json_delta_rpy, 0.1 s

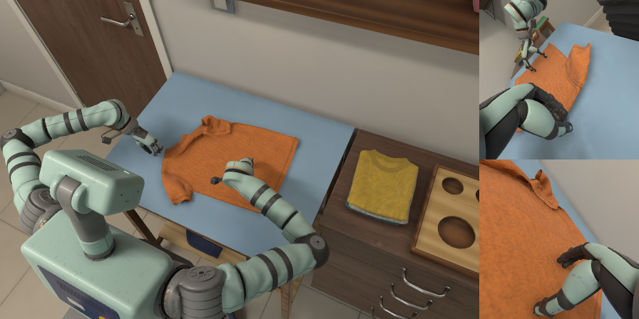R 534 -100 13, 1 0 -100, 97 25 1, 70, tips 13 -2 104, 18 80 105, 4 81 105. L 475 233 42, 0 0 -100, -17 99 0, 10, tips 12 -28 105, 17 -50 105, 3 -51 105. Base. Camera -14 -481 1125, 45 32 -83, 46 -88 -10

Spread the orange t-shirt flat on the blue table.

{"right": {"position": {"x": 0.1, "y": 0.0, "z": 2.9}, "rotation": {"roll": 0.0, "pitch": 0.0, "yaw": 0.5}, "grip": 0.64, "thumb": {"thumb_x": 0.1, "thumb_y": 5.1, "thumb_z": 0.0}, "index": {"index_x": 0.0, "index_y": -5.0, "index_z": 0.0}, "middle": {"middle_x": 0.0, "middle_y": -5.0, "middle_z": 0.0}}, "left": {"position": {"x": 3.0, "y": -0.6, "z": 2.9}, "rotation": {"roll": -0.4, "pitch": -0.3, "yaw": 1.5}, "grip": 0.12}}
